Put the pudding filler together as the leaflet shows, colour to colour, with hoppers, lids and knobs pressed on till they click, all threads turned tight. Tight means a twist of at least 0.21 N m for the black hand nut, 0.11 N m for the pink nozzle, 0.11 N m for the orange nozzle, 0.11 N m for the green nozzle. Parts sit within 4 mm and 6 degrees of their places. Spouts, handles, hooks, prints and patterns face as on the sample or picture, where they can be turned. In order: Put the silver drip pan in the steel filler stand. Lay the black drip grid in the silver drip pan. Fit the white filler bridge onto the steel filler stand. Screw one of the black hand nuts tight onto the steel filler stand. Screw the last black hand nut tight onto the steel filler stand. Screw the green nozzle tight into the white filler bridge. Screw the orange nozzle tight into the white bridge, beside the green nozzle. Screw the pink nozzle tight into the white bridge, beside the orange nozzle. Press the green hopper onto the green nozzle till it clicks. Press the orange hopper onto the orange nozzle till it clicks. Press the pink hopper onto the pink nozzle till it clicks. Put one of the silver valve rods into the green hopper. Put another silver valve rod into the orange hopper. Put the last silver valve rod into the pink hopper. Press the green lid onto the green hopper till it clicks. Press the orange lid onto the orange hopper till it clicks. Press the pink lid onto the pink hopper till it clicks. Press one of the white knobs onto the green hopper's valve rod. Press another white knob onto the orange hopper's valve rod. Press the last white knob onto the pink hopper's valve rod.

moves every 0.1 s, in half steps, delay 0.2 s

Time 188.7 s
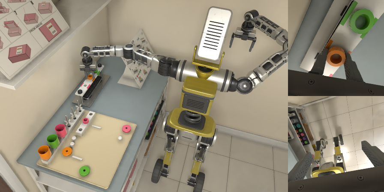C545 R654715573500600500594500466110e693674514 L407788582500600500600500493036e479730581

L498500501500610500500
L498500501500604500512e497496499
L500500500500568500500
L500500500500520500500
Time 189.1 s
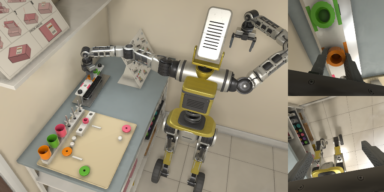C545 R654715573500600500594500466110e693674514 L407788582500600500555500416036e479730581

L500500500500460500500
L500500500500412500500
L500500500500392500500
L500500500500390500500
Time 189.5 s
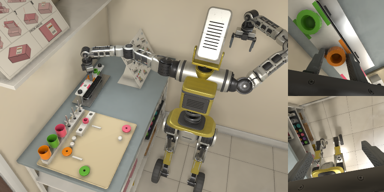C545 R654715573500600500594500466110e693674514 L407788582500600500557500418048e479730581

L500500500500390500500
L500500500500388500500
L500500500500388500500e500492500
L500500500500390500500
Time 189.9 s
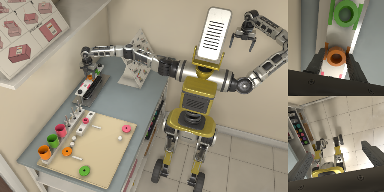C545 R654715573500600500594500466110e693674514 L407788582500600500597500476048e479730581

L500500500500390500500
L500500500500388500500
L500500500500388500500
L500500500500388500500
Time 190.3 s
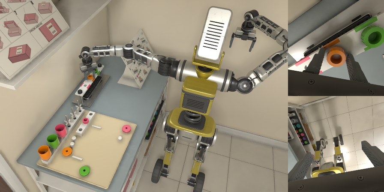C545 R654715573500600500594500466110e693674514 L407788582500600500576500564048e479729581

L500500500500390500500
L500500500500390500500
L500500500500388500500e500494500
L500500500500388500500
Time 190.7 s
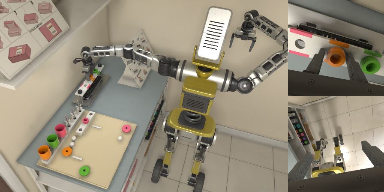C545 R654715573500600500594500466110e693674514 L407788582500600500503500600048e479729581

L500500500500388500500
L500500500500390500500
L500500500501390502500
L500500500501396502460
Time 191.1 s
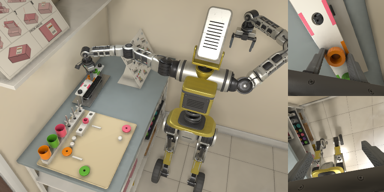C545 R654715573500600500594500466110e693674514 L407788582500600500435500576048e479729581

L498500501500432500460
L498500501500474500461
L498500501500494500500
hold
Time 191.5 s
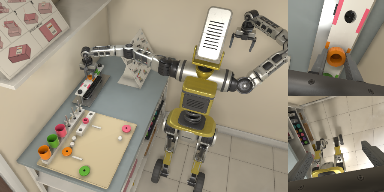C545 R654715573500600500594500466110e693674514 L407788582500600500401500515036e479729581

hold
hold
hold
L498500501500548500500e497492499
L498500501500594500500
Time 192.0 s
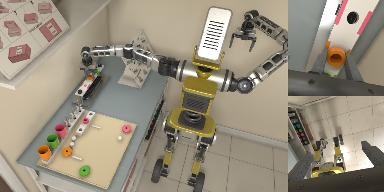C545 R654715573500600500594500466110e693674514 L407788582500600500401500513036e479729581

L498500501500612500500
L498500501500614500500
L498500501500614500500
L498500501500614500500
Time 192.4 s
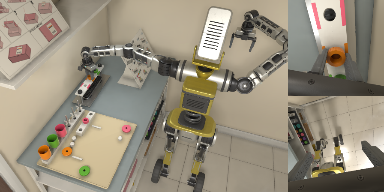C545 R654715573500600500594500466110e693674514 L407788582500600500437500577036e479729581

L498500501500614500500e495496498
L498500501500614500500
L498500501500614500500
L498500501500614500500
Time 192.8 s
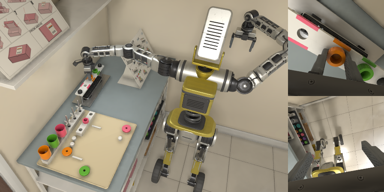C545 R654715573500600500594500466110e693674514 L407789582500600500515500599036e479729581

L498500501500614500500
L497500499500616500500
L497500499500616500500e499496498
L498500501500614500500
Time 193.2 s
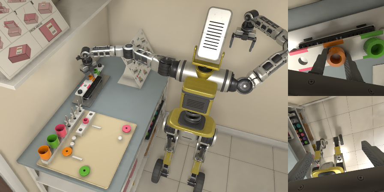C545 R654715573500600500594500466110e693674514 L407789582500600500584500555036e479730581

L498500501500614500500
L498500501500614500500
L497500499500614500500
L497500499500614500500
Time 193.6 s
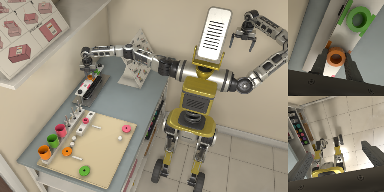C545 R654715573500600500594500466110e693674514 L407789582500600500597500474036e479730581

L497500499500614500500e502496499
L498500501500606500511
L498500501500570500500
L500500500500522500500
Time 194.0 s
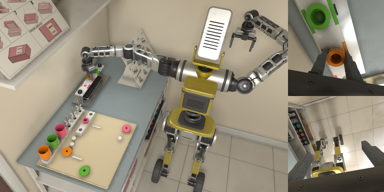C545 R654715573500600500594500466110e693674514 L407789582500600500548500412045e479730581

L500500500500460500500
L500500500500414500500
L500500500500394500500
L500500500500388500500
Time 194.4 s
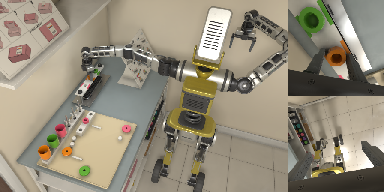C545 R654715573500600500594500466110e693674514 L407789582500600500565500424047e479730581

L500500500500388500500
L500500500500388500500e503492501
L502500499500388500500
L500500500500390500500
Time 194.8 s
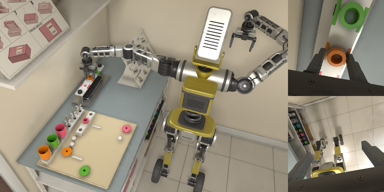C545 R654715573500600500594500466110e693674514 L407789582500600500600500497047e479729581

L500500500500390500500
L500500500500388500500
L500500500500388500500
L500500500500390500500
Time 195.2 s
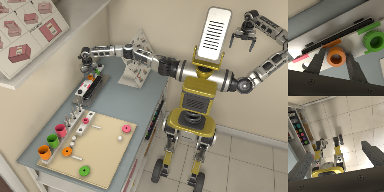C545 R654715573500600500594500466110e693674514 L407789582500600500569500572047e479729581

L500500500500390500500e503492501
L500500500500388500500
L500500500500388500500
L500500500500390500500
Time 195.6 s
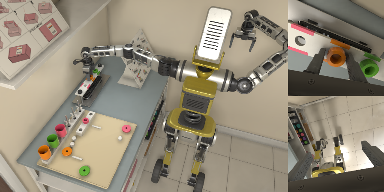C545 R654715573500600500594500466110e693674514 L407789582500600500503500600047e479729581

L500500500500390500500
L500500500500388500500
L500500500500388500500
L498500501500396500460
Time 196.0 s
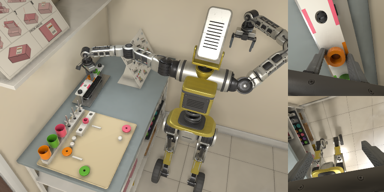C545 R654715573500600500594500466110e693674514 L407789582500600500428500569047e479729581

L498500501500434500460
L500500500500474500461
hold
hold
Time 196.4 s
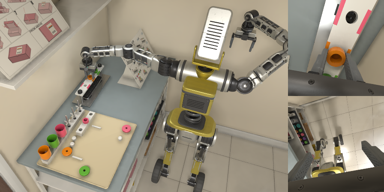C545 R654715573500600500594500466110e693674514 L407789582500600500401500515036e479729581

L498500501501500502500
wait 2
L498500501501544502500e499490503
L498500501500588500500
L498500501500604500500
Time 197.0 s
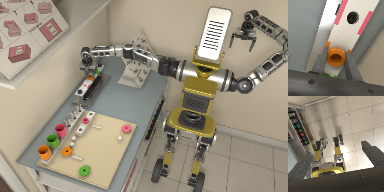C545 R654715573500600500594500466110e693674514 L407789582500600500401500514036e479729581

L498500501501606502500
L498500501500606500500
L498500501500606500500
L498500501502606499500
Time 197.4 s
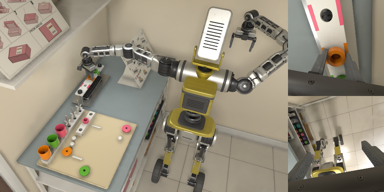C545 R654715573500600500594500466110e693674514 L407789582500600500434500575036e479728581

L498500501502606499500
L500502500501604502500
L500502500501604502500e502498504
L500502500502606499500
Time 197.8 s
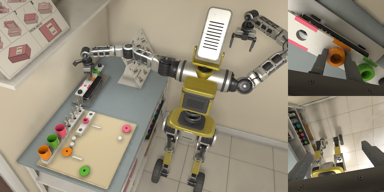C545 R654715573500600500594500466110e693674514 L407789582501600500507500600036e479729581

L500502500502606499500
L500502500500604500500
L500502500500600500500
L500500500501580497500
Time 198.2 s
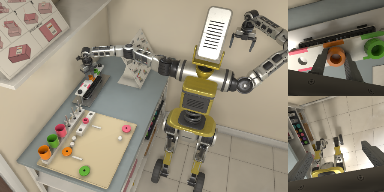C545 R654715573500600500594500466110e693674514 L407789582500600500582500557036e479730581

L499500498499556498500e497494497
L499500498500546500500
L499500498500544500500
L499500498499544498500
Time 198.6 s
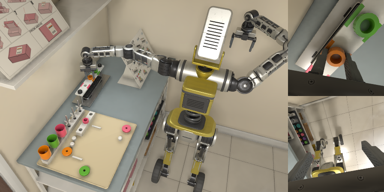C545 R654715573500600500594500466110e693674514 L407789582500600500600500507036e479729581

L499500498500542500500
L499500498500532500500
L499500498499522498500
L497500499500516500500
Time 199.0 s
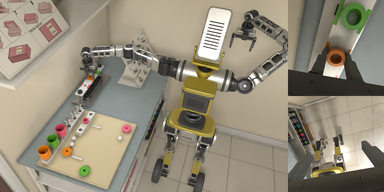C545 R654715573500600500594500466110e693674514 L407789582500600500598500478036e479730581

L497500499500514500500
L497500499500516500500
L498500501500516500500
L498500501500514500500
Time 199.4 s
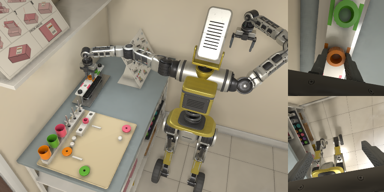C545 R654715573500600500594500466110e693674514 L407789582500600500593500464036e479730581

L500500500500500500500
hold
hold
hold
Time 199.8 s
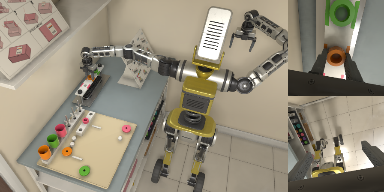C545 R654715573500600500594500466110e693674514 L407789581500600500592500460036e479730581

hold
L500500500500498500512
hold
L500496500
L500478500
L501458497500500500506
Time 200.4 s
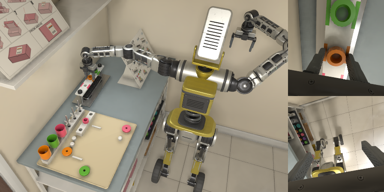C545 R654715573500600500594500466110e693674514 L407789581500600500592500461048e479730581

L509446479
L518444454500502500500
L528468430502504499500
L533500415
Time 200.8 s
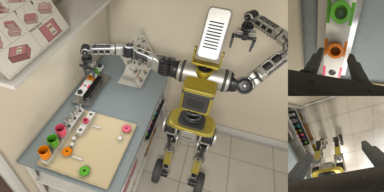C545 R654715573500600500594500466110e693674514 L407781579500600500592500461054e480728582

L534518408499504498500
L535524406
L536526408500504500500
L535530410
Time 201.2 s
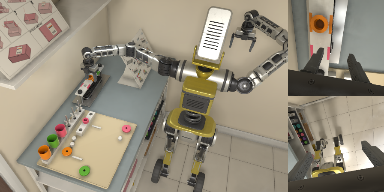C545 R654715573500600500594500466110e693674514 L414779562500600501591500458054e482728585

L533532411497502499500
L531532418497504499500
L524526438
L516518459
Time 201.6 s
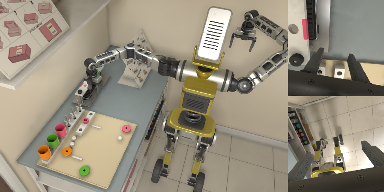C545 R654715573500600500594500466110e693674514 L422786540500600500590500456054e480730582

L507510480
hold
hold
L500498500
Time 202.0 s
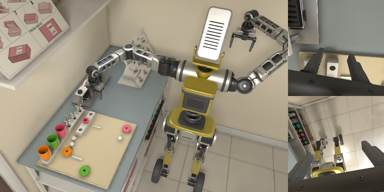C545 R654715573500600500594500466110e693674514 L425789533500600500589500455054e479730581

B499500500
B492500500
B478500500
B462500500
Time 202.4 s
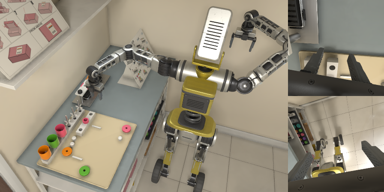C545 R654715573500600500594500466110e693674514 L425789532500600500589500455054e479730581

B451500500
B445500500
B444500499
B449500499
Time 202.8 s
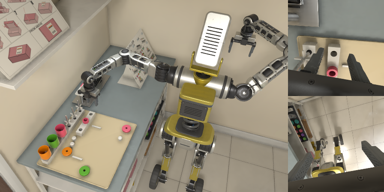C545 R647715553500600500594500466110e686674494 L418789513500600500589500455054e472730561

B458500500
B472500500
B487500500
hold
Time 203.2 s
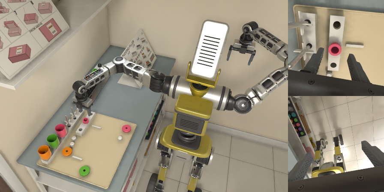C545 R641715536500600500594500466110e680674479 L412789496500600500589500455054e466730546

hold
hold
hold
hold
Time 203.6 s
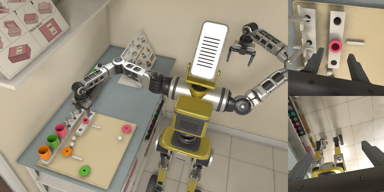C545 R641715535500600500594500466110e679674476 L412789495500600500589500455054e465730543

hold
L500508500
L500516500
L499518498
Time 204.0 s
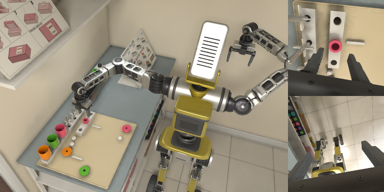C545 R641715535500600500594500466110e679674476 L412790495500600500589500455054e465730543

L499514498
L500508500
hold
hold
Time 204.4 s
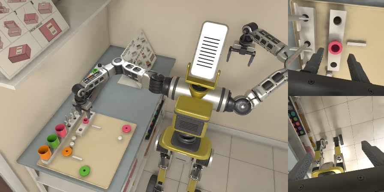C545 R641715535500600500594500466110e679674476 L412793495500600500589500455054e465730543

hold
L498516501
L498534501
L497546499
L498548501
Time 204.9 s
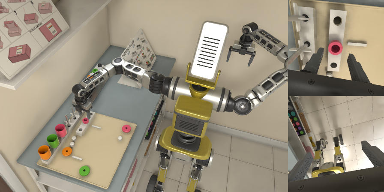C545 R641715535500600500594500466110e679674476 L412794495500600500589500455054e465730543

L500538500
L500526500
L500512500
L500504500
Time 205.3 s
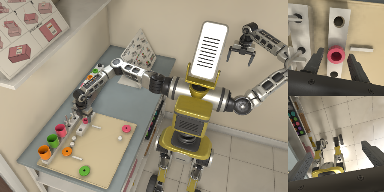C545 R641715535500600500594500466110e679674476 L411804495500600500589500455054e464731541

hold
hold
L500500500500500500460
L500500500500500500460
L500500500500500500463
